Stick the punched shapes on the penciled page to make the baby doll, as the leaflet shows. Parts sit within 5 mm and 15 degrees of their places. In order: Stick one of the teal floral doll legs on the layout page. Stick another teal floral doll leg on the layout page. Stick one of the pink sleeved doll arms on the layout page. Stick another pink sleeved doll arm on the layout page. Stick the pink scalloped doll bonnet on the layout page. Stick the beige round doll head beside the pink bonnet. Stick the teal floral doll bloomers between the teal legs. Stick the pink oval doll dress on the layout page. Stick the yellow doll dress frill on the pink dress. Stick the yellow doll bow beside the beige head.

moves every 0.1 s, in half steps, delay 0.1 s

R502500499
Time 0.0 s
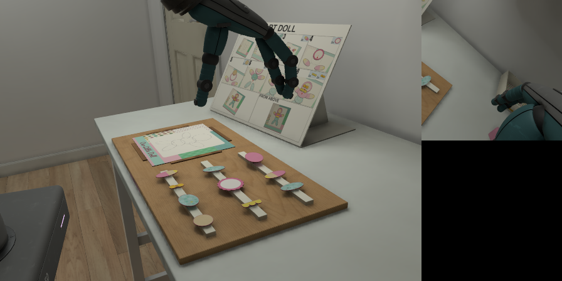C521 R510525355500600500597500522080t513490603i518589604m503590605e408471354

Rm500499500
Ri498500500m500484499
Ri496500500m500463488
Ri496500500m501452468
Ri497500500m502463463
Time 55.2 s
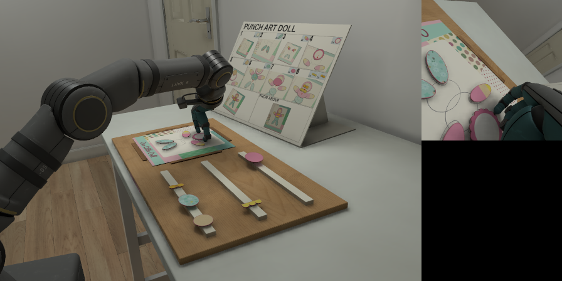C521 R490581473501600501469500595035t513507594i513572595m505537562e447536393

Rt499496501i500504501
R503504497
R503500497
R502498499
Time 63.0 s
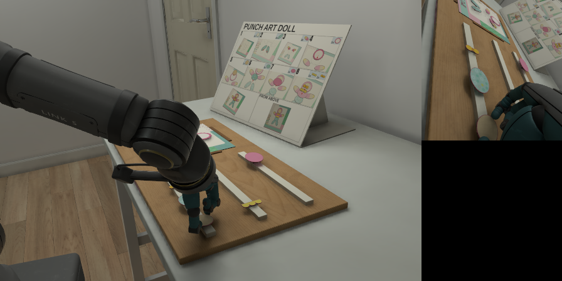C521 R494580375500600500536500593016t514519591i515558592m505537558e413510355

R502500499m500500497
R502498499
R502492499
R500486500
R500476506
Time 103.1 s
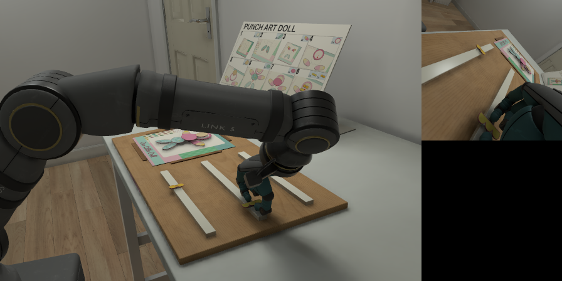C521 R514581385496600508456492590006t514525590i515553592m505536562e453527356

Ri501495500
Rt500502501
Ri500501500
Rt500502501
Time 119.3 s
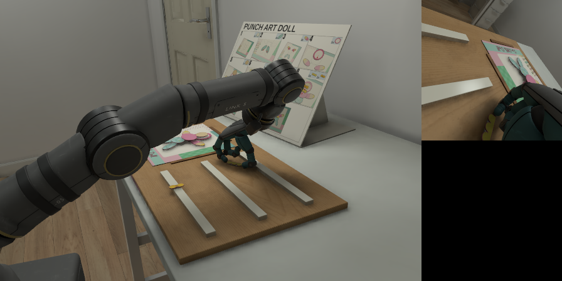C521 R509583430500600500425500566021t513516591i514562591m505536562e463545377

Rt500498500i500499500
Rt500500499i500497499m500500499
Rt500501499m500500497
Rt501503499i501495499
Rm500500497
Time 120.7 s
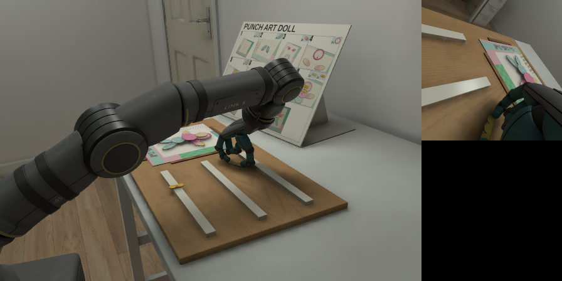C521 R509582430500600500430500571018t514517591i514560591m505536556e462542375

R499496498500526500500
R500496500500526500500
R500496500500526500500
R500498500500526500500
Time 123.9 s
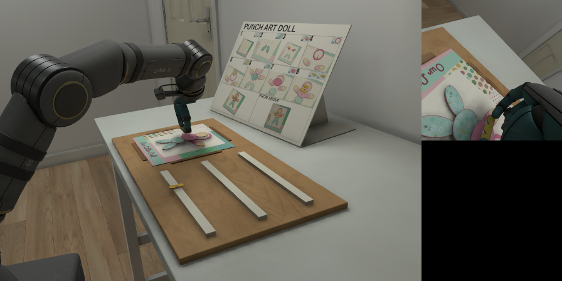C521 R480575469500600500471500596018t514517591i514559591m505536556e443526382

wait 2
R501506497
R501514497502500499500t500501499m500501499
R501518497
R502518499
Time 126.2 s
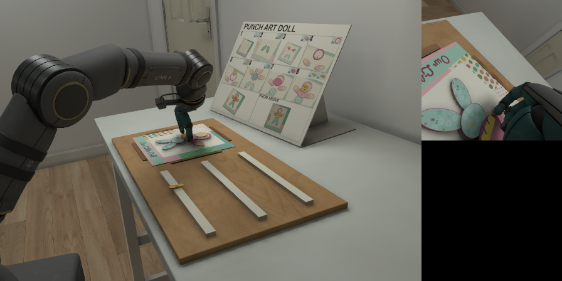C521 R480580469500600500471500596027t513512590i513567591m505537560e444526382

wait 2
R501496497
R501492497
R502488499
R500488500
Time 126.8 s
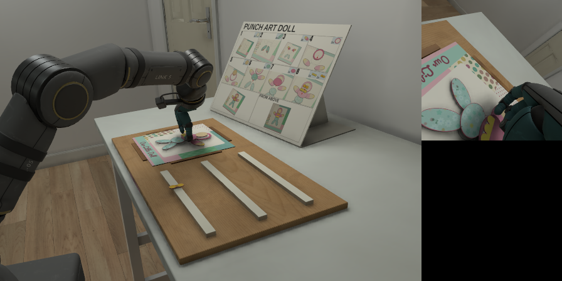C521 R480579468500600501471500596027t513512590i513567591m505537562e444526382

hold
hold
hold
R505498476493500499500
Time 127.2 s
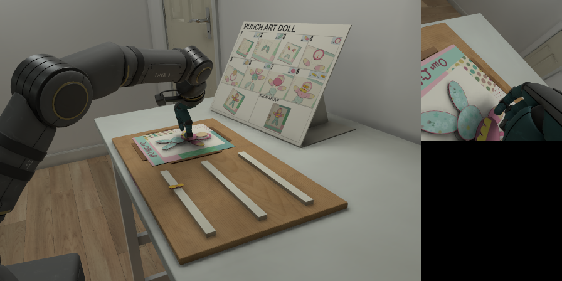C521 R480578469500600501471500596027t513512590i513567591m505537562e444526382

R511496459488500496500
R512498456
R509502470
R505508485
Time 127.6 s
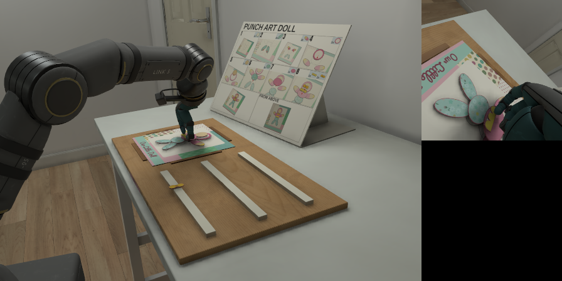C521 R482578462502600495471505596027t513512590i513567591m505537562e442524379

R502508495
R501508497
R499502498
R499492498
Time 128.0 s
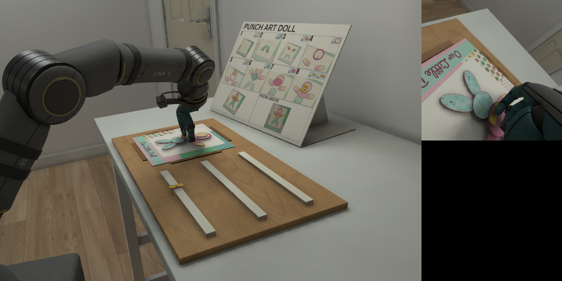C521 R482579462502600495471505596027t513512590i513567591m505537562e443524379

R501482497
R501472491502506499500
R501468480504514500500
R499470461504528500500
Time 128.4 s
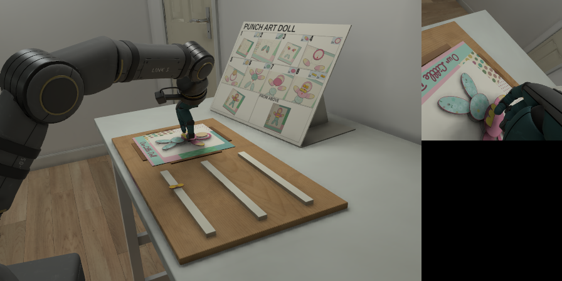C521 R482575460502600496475504597027t513512590i513567591m505537562e441522377

R501476444505542502500
R499484423505558502500
R499490408506570500500
R498494399504576498500
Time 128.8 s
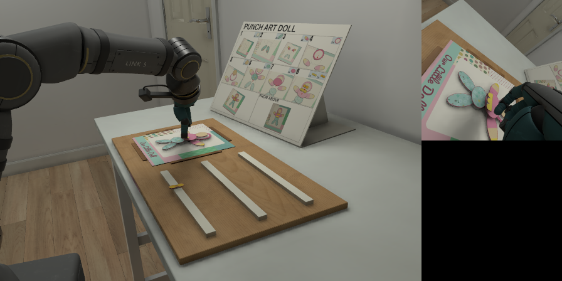C521 R482572445501600500514500599027t513512590i513567591m505537562e427513368

R499498397502578499500
R498500399501578502500
R498500399499578503500
R498500399498576501500
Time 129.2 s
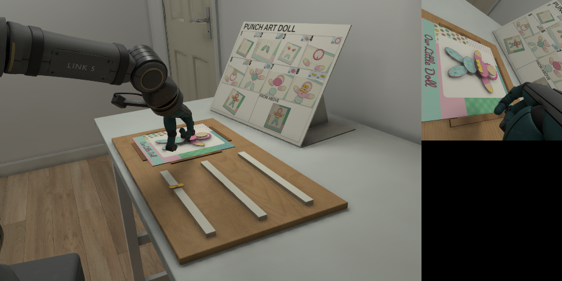C521 R481571429500600501555499583027t513512590i513567591m505537562e407510360

R498502399498576501500
R499508403498574501500
R499512409498570501500
R500516426498556501500
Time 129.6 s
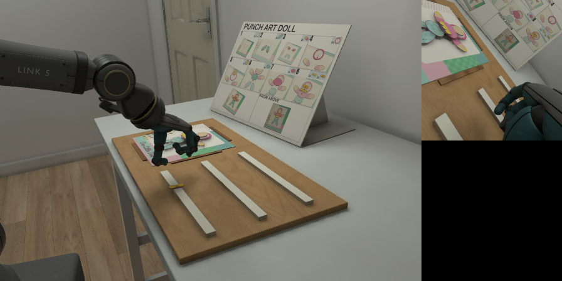C521 R481573411501600501587499549027t513512590i513567591m505537562e392512358

R500516448498540501500
R499512472498522501500
hold
hold
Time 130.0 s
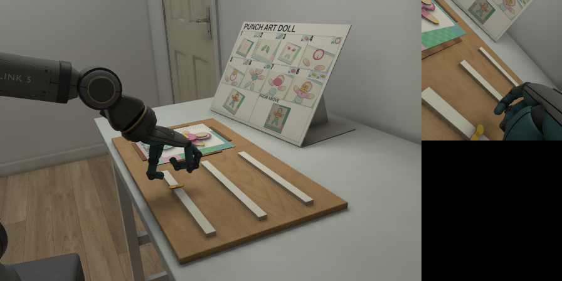C521 R480575404501600501595499532027t513512590i513567591m505537562e387513360

hold
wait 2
R504510498498502501500t500502500
R504518498499504503500i500498500m500500499
R504524498t500501500m500500501
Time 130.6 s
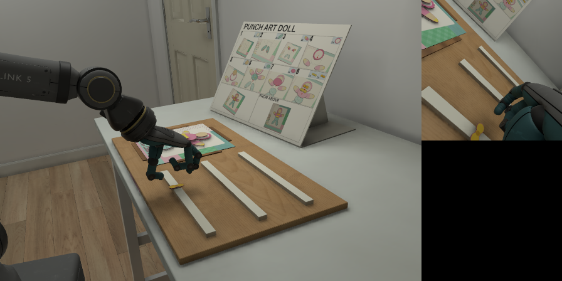C521 R481577404500600500595500531026t513513590i513567591m505537562e388513360

R502522499500504500500m500500501
R502518499t500502500i500498500m500500499
R502514499t500499500i500499500m500499500
R502508499t500501500i500498500m500500499
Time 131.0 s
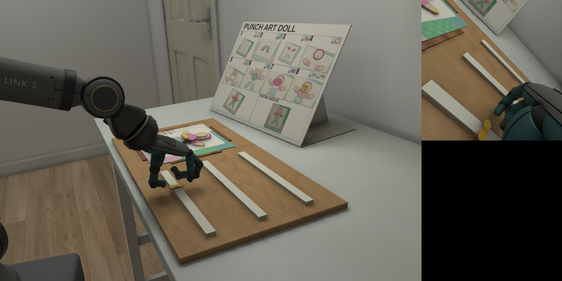C521 R481580404500600500596500529024t513514590i513565591m505537562e389513361

R502506499i500499500m500500501
Ri500498500m500501500
Rt500501500i500498500m500500498
Ri500501500m500500501
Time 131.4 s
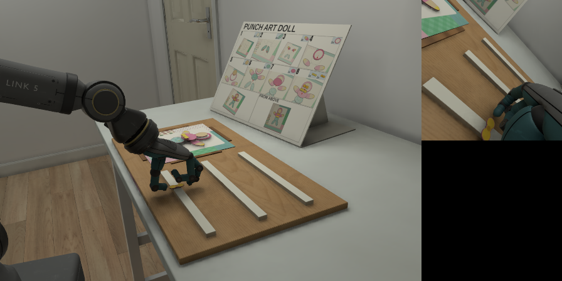C521 R481581404500600500596500529022t513515590i514562591m505537561e389513361

Rm500500501
Rt500499500
Rt500502500i500497500
Rt501507500i501491500
Rt501505500i500499500
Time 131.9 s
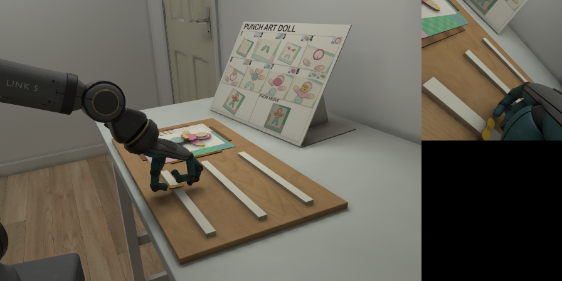C521 R481581404500600500596500529019t513517590i514561591m505537563e389513361

Ri500498499m500500498
Rt500497500i501497500m500499500
Ri501495500
Rm500500501
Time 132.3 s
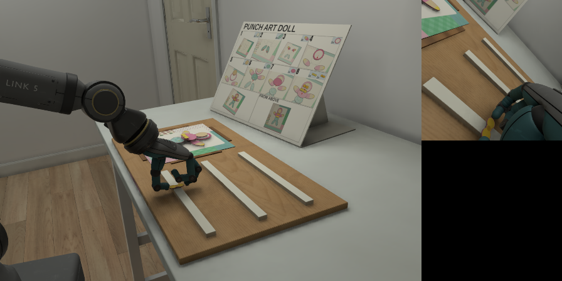C521 R481581404500600500596500529017t514517590i515557591m505536562e389513361

Rt500501500i499500500
Rt500504499i500498499m500500498
Rm500500497
Rt500504499i500497499
Ri500496499m500500497
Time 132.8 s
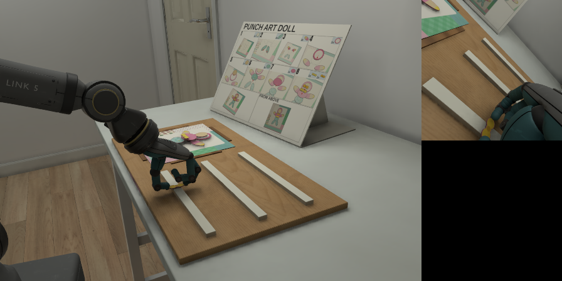C521 R481581404500600500596500529014t514520590i514556591m505537560e389513361

Rm500500497
hold
Rm500500497
hold
hold
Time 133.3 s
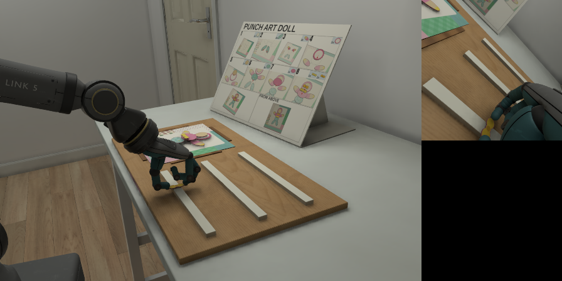C521 R481581404500600500596500529014t514520590i514557591m505537556e389513361

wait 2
R502500499
R502498499
R502496499
R502492499
hold
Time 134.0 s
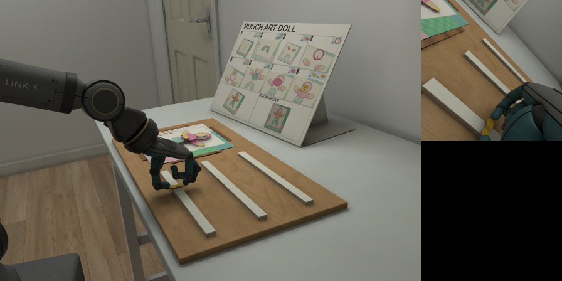C521 R481580404500600500596500529013t514521590i514557591m505537555e389513361

hold
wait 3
R504500498
hold
hold
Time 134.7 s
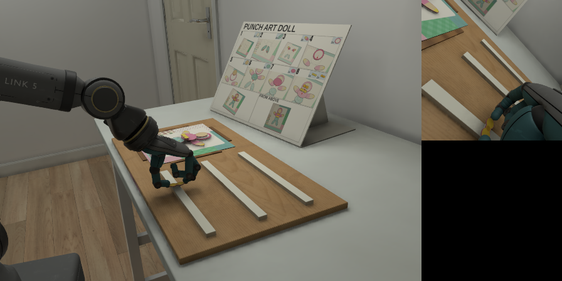C521 R481580404500600500596500529013t514521590i514557591m505537555e389513361

hold
R502490504501496502500
R502482510503492501500
R502478521503484501500
R502480532500478500500
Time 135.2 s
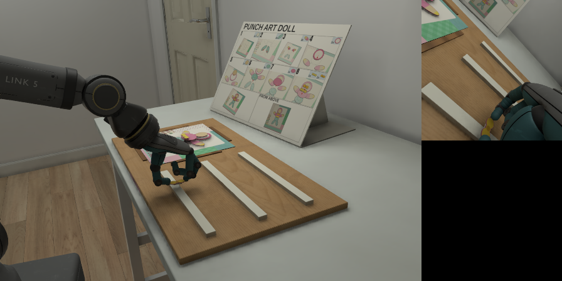C521 R481578406500600500595500532013t514521590i514557591m505537555e390512360

R504486542500470500500
R506492552500462500500
R506496556502458499500
R505498559500458500500
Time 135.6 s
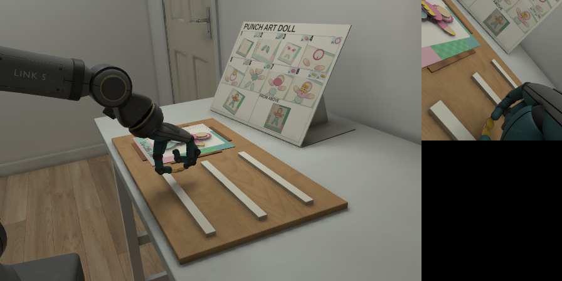C521 R482575415500600500584500554013t514521590i514557591m505537555e396511359

R505498559502458499500
R505500559502458499500
R505500559502458499500
R505500559500458500500
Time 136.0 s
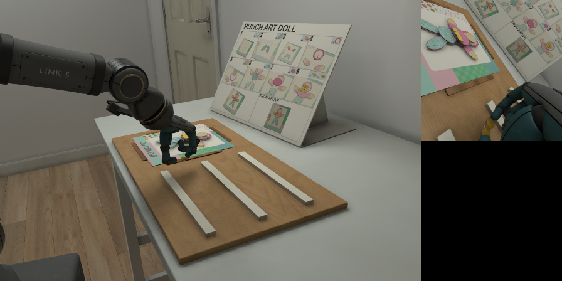C521 R482575425500600500569500572013t514521590i514557591m505537555e406510359

R505498559501458502500
R505498559503458501500
R504500557502458499500
R504500557502458499500
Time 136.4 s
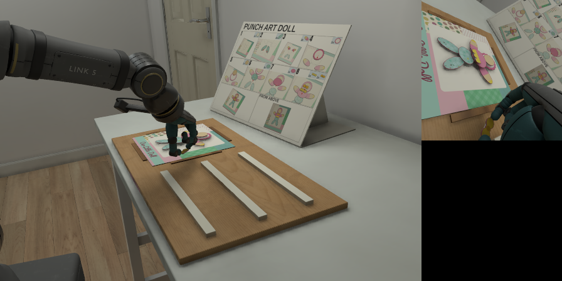C521 R483575436500600500548500588013t514521590i514557591m505537555e416510363

R505500559502458499500
R505500559501458502500
R506498556500458500500
R506498556500458500500
